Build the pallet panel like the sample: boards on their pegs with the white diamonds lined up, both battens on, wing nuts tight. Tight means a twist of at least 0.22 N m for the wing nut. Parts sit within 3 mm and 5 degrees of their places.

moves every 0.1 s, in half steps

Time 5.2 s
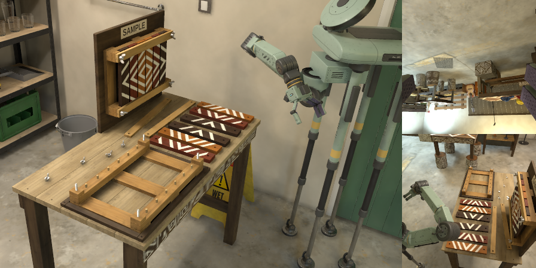C530 R624698638543570443581498558120e574664759

hold
hold
B500503499
B501506497
B502509495
B502511494
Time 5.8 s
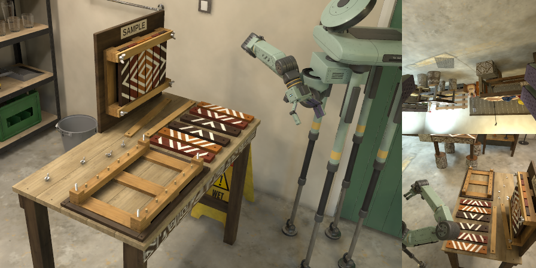C530 R623698636543570442582498558120e574664758

B503514493
B503516491
B504519490
B504522489
B505525487
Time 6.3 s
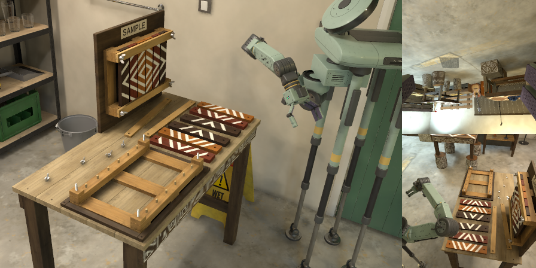C530 R619697629541570441584498555120e574664753

B505527486
B505528485
B506530484
B506533482
B507535482
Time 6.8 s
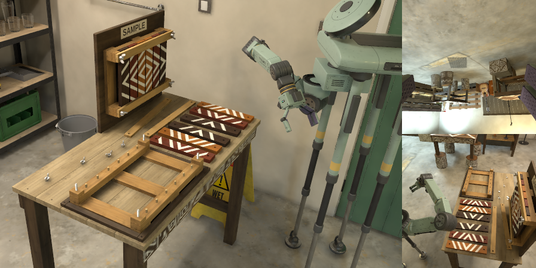C530 R611698617537570438587498549120e574664745

B507537481
B508539480
B508539479
B508541478
B508542478
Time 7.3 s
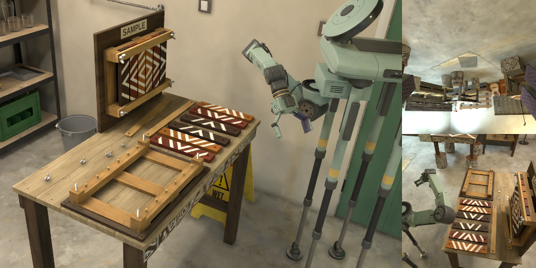C530 R601697603532570436590498543120e573664733

B509544477
B509544476
B509545476
B509545476
B509545476
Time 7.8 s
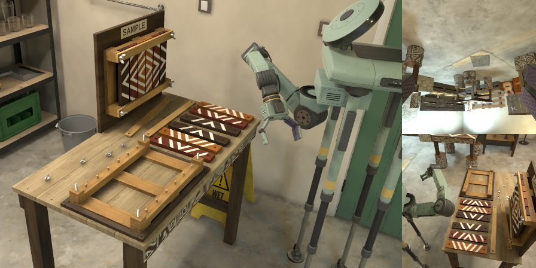C530 R587698588526570433594498534120e571664720

B509546476
B510546476
B510546476
B509546476
B508544477
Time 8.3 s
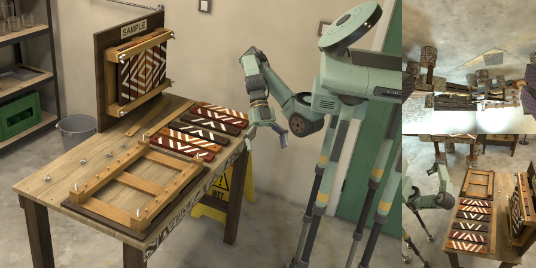C530 R572697574520570431597498526120e568664707

B509545476
B509543477
B509542477
B508541478
B508540479
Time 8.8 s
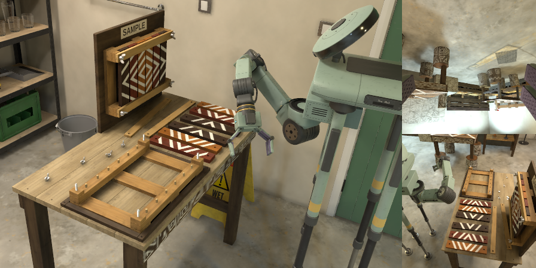C530 R556698562514570430598498517120e564664695

B508539480
B507538481
B507536481
B506534482
B506531484
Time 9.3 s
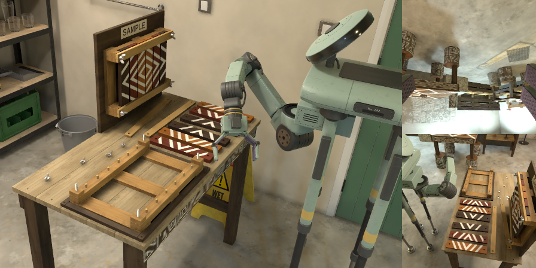C530 R543698553509570429599498510120e560664685

B506529485
B505526486
B505524487
B504522488
B504520489
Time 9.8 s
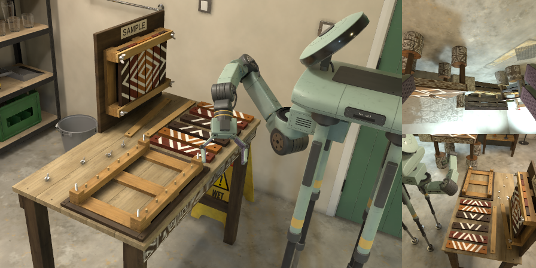C530 R533698548505570428600498505120e556664678

B503517491
B503515493
B502512494
B502509495
B501506496
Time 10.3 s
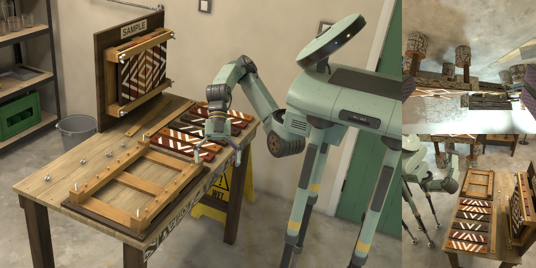C530 R528698545504570428600498503120e554664675

B500503498
hold
hold
hold
hold
hold
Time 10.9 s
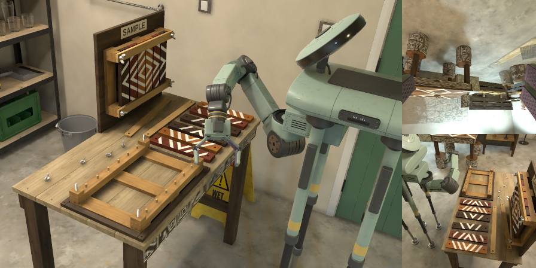C530 R528698545504570428600498503120e554664674

R500506535504496505497
R500514574510490511492
R500518607514484515500
R500522626518480517491e559564558
R500524634519480516500e564568554
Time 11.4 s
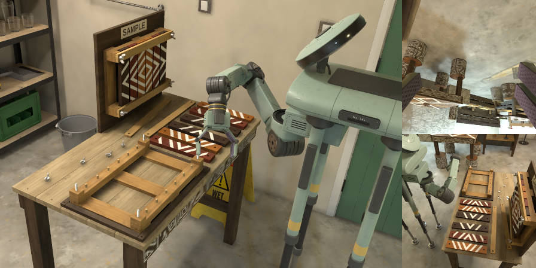C530 R528702569503577436598509515107e565674685

R501524640519478516493e566568546
R500526642520478517500e568562538
R501526640520476517493e566558530
R499526643521476515500e563554523
R500524642522476513493e557548517
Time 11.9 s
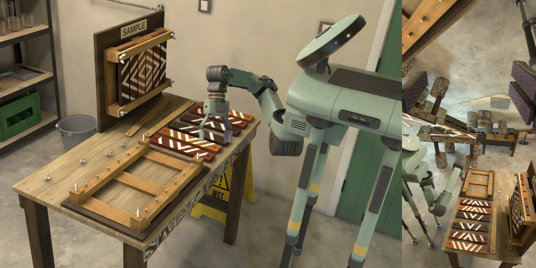C530 R528708607502587451591519537096e583692695

R501524644522476513500e556544512
R500524642521474512492e573508506
R500526642522474510500e593462496
R501524640522474510493e601430485
R499524643522474510500e593420476
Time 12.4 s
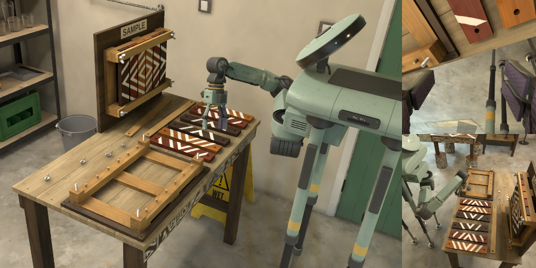C530 R528715645502594467577520560082e604691695

R498522641523476509493e564440478
R499524643523474509500e549456480
R501524640521474508493e530478488
R502524643522474506500e518488492
R500524642522472506494e511484493
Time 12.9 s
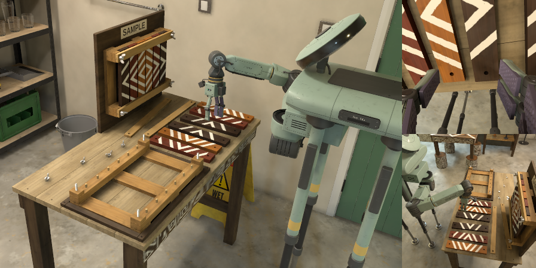C530 R529721682501599485559512580071e616682691

R499522639522472506500e505492496
R501520633521476503495
R499520616518478501500
R499514585515484502500
R499508548511490502500
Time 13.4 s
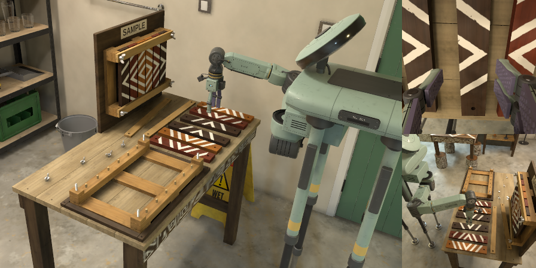C530 R529726711500600499542501591064e615683691

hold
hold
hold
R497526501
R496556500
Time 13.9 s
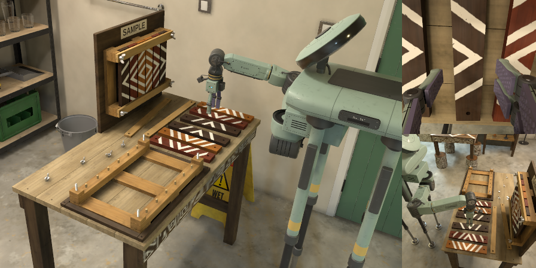C530 R529730712500600500541500591064e615683691

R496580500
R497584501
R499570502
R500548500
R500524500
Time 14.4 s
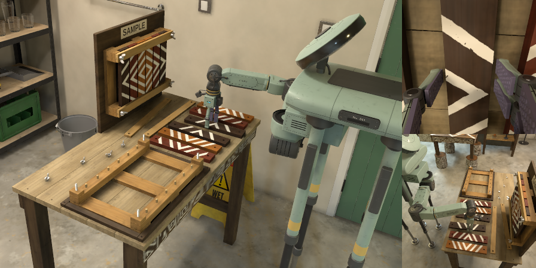C530 R528747712500600500541500591064e616692693

R500508500
hold
hold
R500470500
R504446498
R526468487
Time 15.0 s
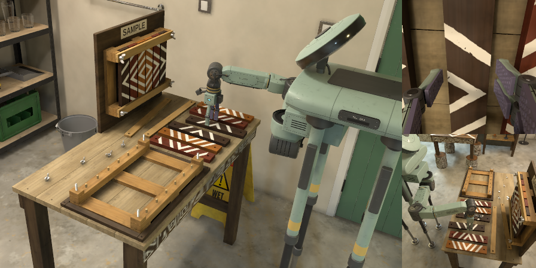C530 R529742712500600500541500591064e616690693

R545508478
R535532484
R513538494
R501526498
R500510500
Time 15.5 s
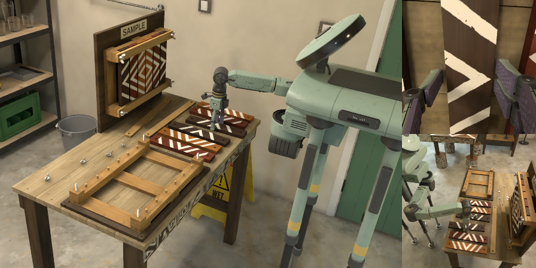C530 R535748709500600500541500591064e624693691

hold
hold
R500500500500500500476
hold
hold
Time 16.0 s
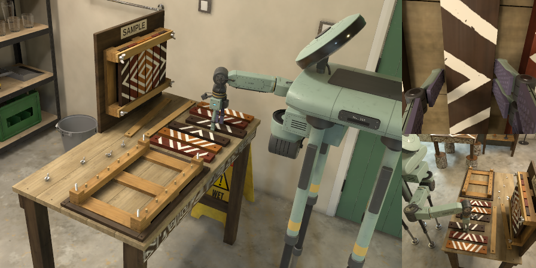C530 R535748709500600500541500591057e624693691

hold
hold
hold
hold
hold
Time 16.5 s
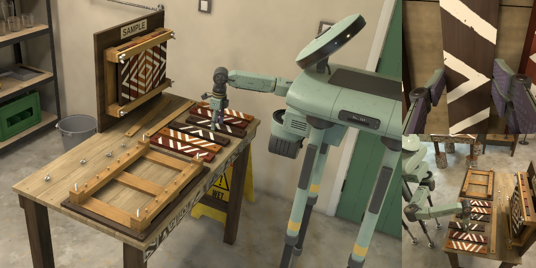C530 R535748709500600500541500591054e624693691

R498496499
R498472499
R496444495500498500500
R484422472500484500500
R468412444500470500500
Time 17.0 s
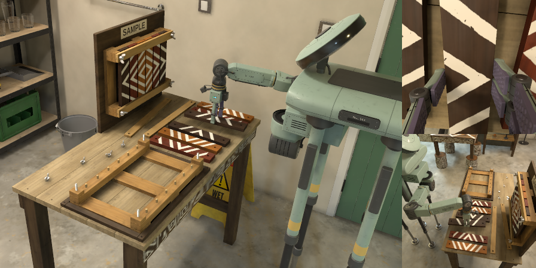C530 R533735705500600500534500594054e622688691

R453432414500454500500
R443464397498442499500
R436486388498436499500e429500514
R435496383498436499500e422506514
R435500385500438500500
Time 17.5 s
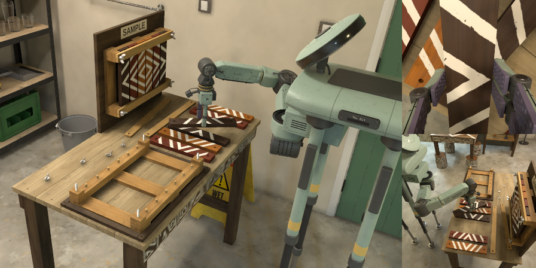C530 R516728676501600500480500598054e606683693

R435500383499436502500
R433500382499434502500
R435500385499436502500
R435500383498436499500
R435498385498438499500
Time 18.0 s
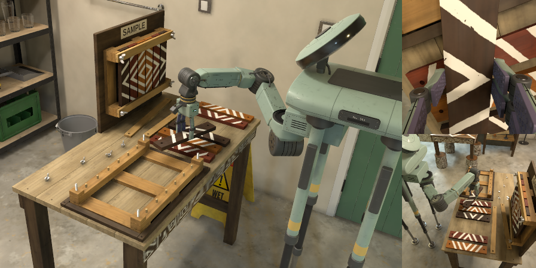C530 R499728645501600500428500569054e578683692

R435498383499436502500
R434500384499436502500
R435500385499436502500
R434500384499436502500
R435500383499436502500
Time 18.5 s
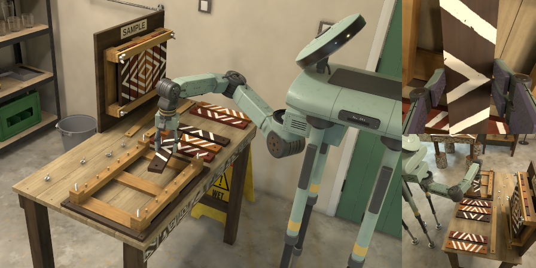C530 R481728614501600500401500515054e546683678

R435500385499436502500
R435500385499436502500
R432498383499436502500
R434498384499436502500
R432498383499436502500
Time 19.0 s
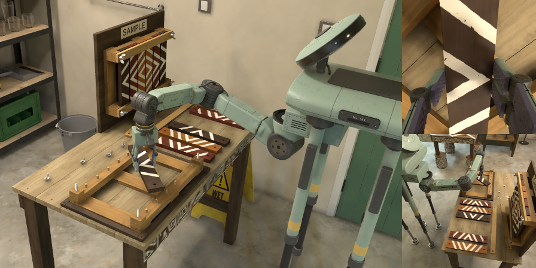C530 R463727582501600500410501456054e522684653

R432500383499436502500
R433502386501436503500
R435504390500438504500
R440508397498442503500
R454516424499458502500
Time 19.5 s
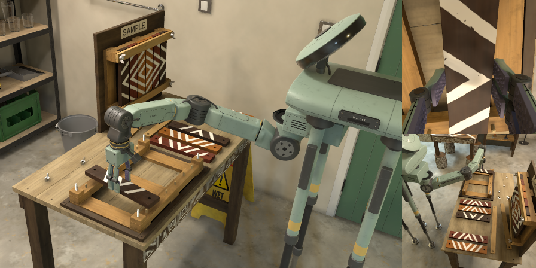C530 R447729553501600500448501415054e509686619

R467522453501474503500
R484514484500488504500
R494504499
hold
hold
hold
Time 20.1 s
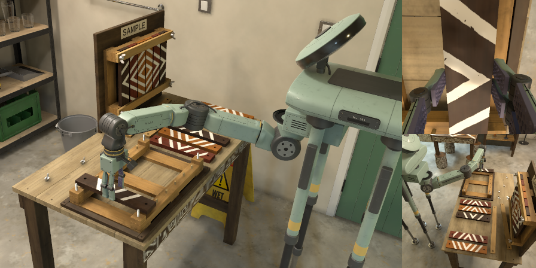C530 R444732549500600500455500411054e507688611

hold
hold
R499498502
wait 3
R502500501499500497500
R503504499
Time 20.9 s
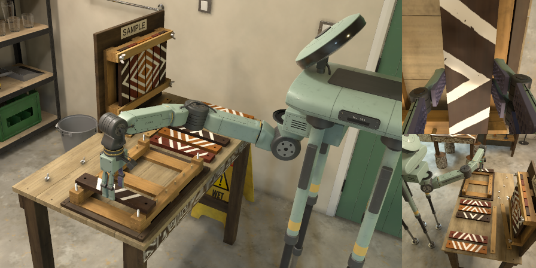C530 R444732549500600500455500411054e507688611

R503512499
R500518500
R500518500
R500518500
R500510500
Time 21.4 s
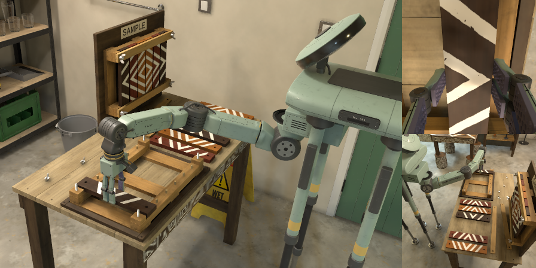C530 R444736549501600500455500411054e507690612

R500504500
hold
hold
R500500500500500500510
hold
hold
